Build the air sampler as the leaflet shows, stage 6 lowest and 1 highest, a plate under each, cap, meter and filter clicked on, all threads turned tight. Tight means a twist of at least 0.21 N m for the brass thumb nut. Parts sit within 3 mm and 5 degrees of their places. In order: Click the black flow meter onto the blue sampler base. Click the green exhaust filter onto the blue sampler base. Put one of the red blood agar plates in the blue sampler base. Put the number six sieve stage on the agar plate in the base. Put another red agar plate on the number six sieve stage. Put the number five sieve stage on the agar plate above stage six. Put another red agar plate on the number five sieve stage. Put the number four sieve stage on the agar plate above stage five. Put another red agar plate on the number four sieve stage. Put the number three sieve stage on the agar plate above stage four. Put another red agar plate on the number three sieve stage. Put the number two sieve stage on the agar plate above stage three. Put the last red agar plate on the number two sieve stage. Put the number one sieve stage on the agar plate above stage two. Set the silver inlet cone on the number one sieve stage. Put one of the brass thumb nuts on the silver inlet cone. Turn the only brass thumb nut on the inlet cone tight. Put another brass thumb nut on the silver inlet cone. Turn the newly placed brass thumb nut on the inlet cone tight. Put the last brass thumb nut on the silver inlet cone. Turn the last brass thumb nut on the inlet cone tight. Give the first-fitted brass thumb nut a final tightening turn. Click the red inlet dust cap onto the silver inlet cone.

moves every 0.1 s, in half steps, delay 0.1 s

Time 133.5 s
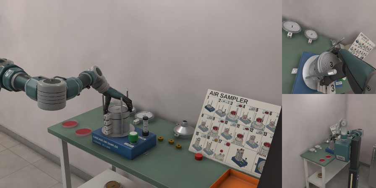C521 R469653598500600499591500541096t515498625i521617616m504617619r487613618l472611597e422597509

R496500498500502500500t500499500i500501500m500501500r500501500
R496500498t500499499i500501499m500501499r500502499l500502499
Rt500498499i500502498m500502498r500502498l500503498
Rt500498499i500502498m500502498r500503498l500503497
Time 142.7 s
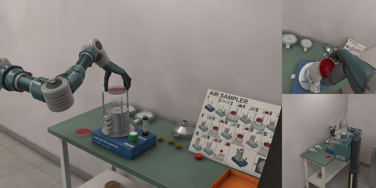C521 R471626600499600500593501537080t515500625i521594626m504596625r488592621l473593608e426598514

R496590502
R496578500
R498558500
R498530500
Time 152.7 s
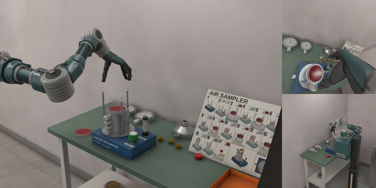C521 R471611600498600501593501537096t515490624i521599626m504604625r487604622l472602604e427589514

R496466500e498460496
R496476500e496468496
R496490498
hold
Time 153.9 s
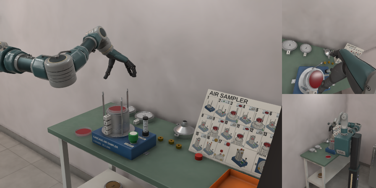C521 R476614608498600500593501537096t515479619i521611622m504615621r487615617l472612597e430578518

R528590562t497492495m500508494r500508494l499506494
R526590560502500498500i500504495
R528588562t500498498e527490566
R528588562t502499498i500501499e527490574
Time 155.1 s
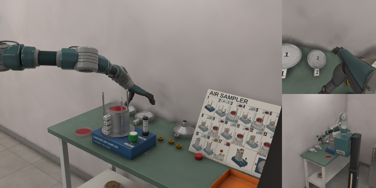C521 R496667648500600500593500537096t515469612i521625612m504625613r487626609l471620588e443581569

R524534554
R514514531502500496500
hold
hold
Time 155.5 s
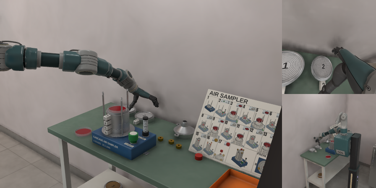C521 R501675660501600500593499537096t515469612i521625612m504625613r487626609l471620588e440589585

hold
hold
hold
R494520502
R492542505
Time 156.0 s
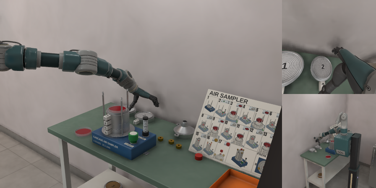C521 R502675659501600500593498537096t515469612i521625612m504625613r487626609l471620588e440589585

R492554505
R496550500500500500500
R496542498
R496530498t500503502i500497502m500496502r500497502
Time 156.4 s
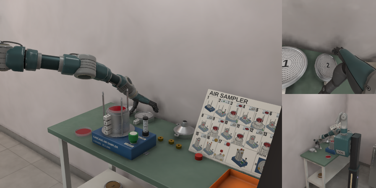C521 R501685660501600500593499537096t515469612i521625612m504625613r487626609l471620588e437596590

R496514498t500506503i500495504m500494504r500495504l500499502
Rr500495504
Ri500495504m500496504r500495504l501498502
Rt500501501i501500500m500495504r500495504l501496504
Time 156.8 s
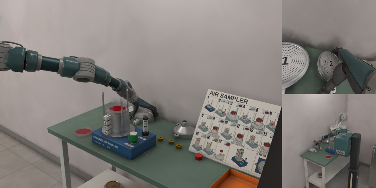C521 R501690660501600500593499538096t515473614i521621615m504620616r487622612l471620589e436599592

Ri500501499m500495503r500495504l501496504
Rt500494497m500494504r500494504
Rt500498499i500496502m500499500l500493505
Rt501507503i500491504m500497500l500494505
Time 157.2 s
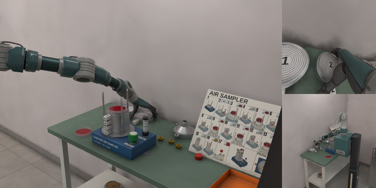C521 R501690660501600500593499538096t515474615i521620615m504616620r487616617l472616593e436599592

Rt501519509i500487506m500495500
Rt501526510i499485506m500491502r500498501l500497502
Rt501521507i500488505
R496498498t501519503i500488504m500493502r500496502l500496503
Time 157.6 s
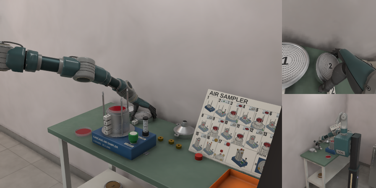C521 R501690660501600500593499538096t515487621i521609620m504610621r487612619l472610599e436599592

Rt501518503i500487505m500492503r500496502l500497503
Rt500520502i499484505m500490503r500494502l500495503
Ri499483505m500490503r500495501l500496502
Rt499523502i499482505m500489503r500495501l500497502
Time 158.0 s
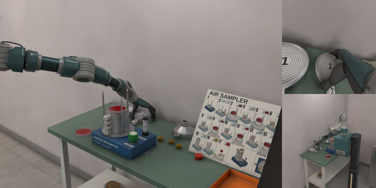C521 R501690660502600501593498537096t516490622i521609621m504608623r487608621l472606601e436599592

Rr500497500
hold
Rr500496501
hold
Rm501490502r500495501
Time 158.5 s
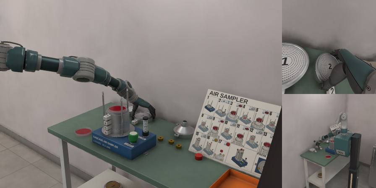C521 R502689661502600501593498537096t516489622i521608622m504607624r487603622l472602604e436599592

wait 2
R496498498500500500500
hold
R496498498t499525502i500484504m501491501r501496501
hold
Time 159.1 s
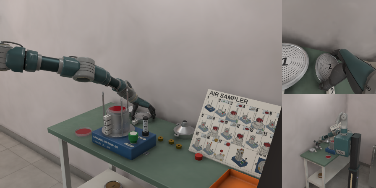C521 R502689661503600501593497538096t516489622i521608622m504607625r487602622l472602604e436599592

R496498498500500500500
hold
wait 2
R494498496498500502500t499517503i499488504m500494501r500497501
R494500496498500504500t500505501i500497501m500498500r500499500
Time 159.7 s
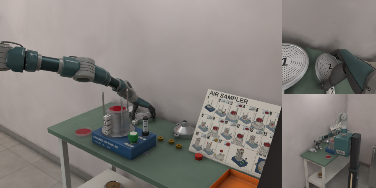C521 R502689661503600501593497538096t516490622i521608622m504607624r487603622l472602604e436599592

Rt500499500i500500499m500501500r500501500
Rt500499499i500501499m500501499l500501499
Rt500498498i500501499m500502499r500502500l500502499
Rt500498498i500502499m500502498r500502500l500503498
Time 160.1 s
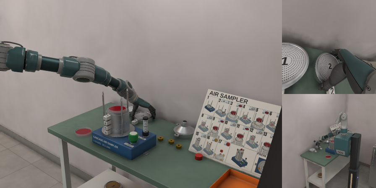C521 R502690660501600501593498538096t516487622i522610621m504609624r487604622l472602604e436599592

Rt499494497i500506496m500508495r500508496l500508495
R494496498t502486494i500512492m500512492r500517490l499517487
R490496499t502485493i500512492m500512492r501514491
R486498499m500508494
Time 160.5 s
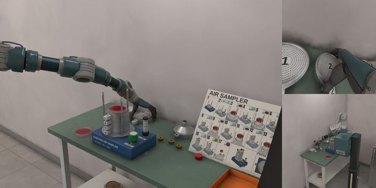C521 R501690660501600501593499538096t517477617i522619616m504619617r487616616l472613596e436599592

R484498499t497495496m500504497r500506495l499505495
R486498497t497502501i499496503m500497503r500498502l501496503
R490496499t498506503i499494504m500495504l501495505
R494498498t500505503i500494504m500495504l501496504
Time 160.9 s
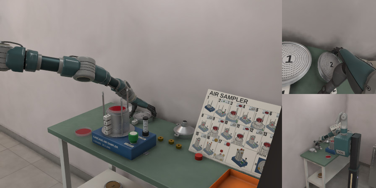C521 R499690660501600500593499537096t515471613i521622614m504623615r488622612l472617592e436598591

Rt500504502i500495504m500494504r500495503l500496503
Ri500498502m500495504r500495503l500495504
Rt500501501i500501499m500495503r500495503
Rt500502501m500494503r500496503l500495504
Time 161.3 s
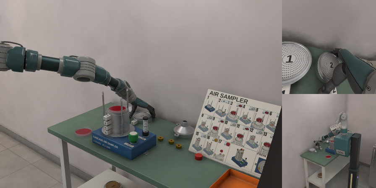C521 R499690660501600501593499537096t515477616i521617617m504616620r488615616l472611597e436598591

Rt500503502m500499500r500496503l500495504
Rt500504503r500496503
Rt500504502r500495503l500494504
Rt500504502r500494502
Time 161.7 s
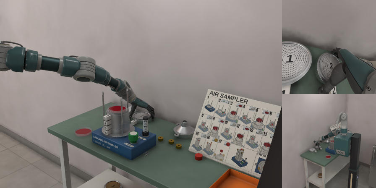C521 R499690660501600501593499538096t515480619i521620615m504615621r488610620l472606601e436598591

R496496498t500506503r500494501l500496502
Rr500499500l500496502
Rt500504502
Rt500504502l500502499
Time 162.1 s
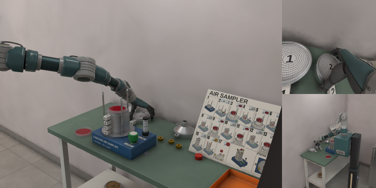C521 R499690660501600501593499538096t515485622i521620615m504615620r488606621l472600604e437598591

Rt500505501i500498501m500498500r500506497l500510494
Rt500516503i500493503m500495501
Rt501528503i499487505m500492502
Rt501528502i499487505m500492502r500498501
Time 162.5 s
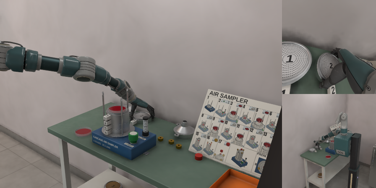C521 R499690660501600501593499538096t515493624i521615617m504614620r488612619l472609599e437598591

Rt500524502m500489503r500496501
Rm501488502
Rr500497501
Ri500490503m501488502r500498501
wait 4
R494498496
hold
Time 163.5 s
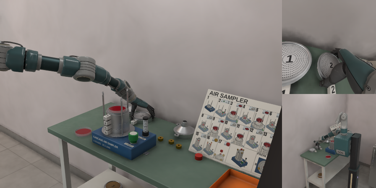C521 R499690660501600501593499538096t516495624i521613618m504614621r488611619l472609599e437598591

hold
Rt499523501r500497501
hold
R496494498
R496472498
R496444498t498530503i499484506m501481505l500496503
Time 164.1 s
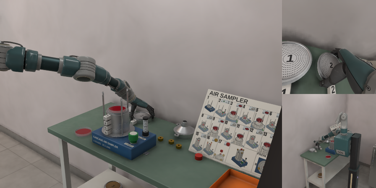C521 R499690660501600500593499538096t515495624i521613618m504614621r488610619l472609599e437597590

R496414496l500494504
R493398492
R491390489
R489390483t500532503i499486505m501484503
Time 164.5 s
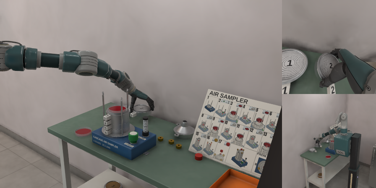C521 R499677660501600501593499537096t514494625i521612620m504613623r487610620l472605602e441588583

R486392477
R482394469498498500500
R477398462
R475402454
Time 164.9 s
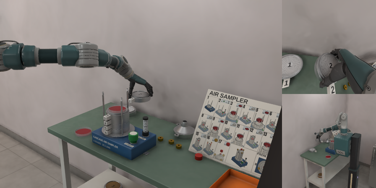C521 R497655656501600501593499537096t514493625i522613620m504613623r487610620l472603603e443577571

R472410444e497470426
R467418434e492476418
R463428424e488486413
R458438419t501533502i498486504r501498501
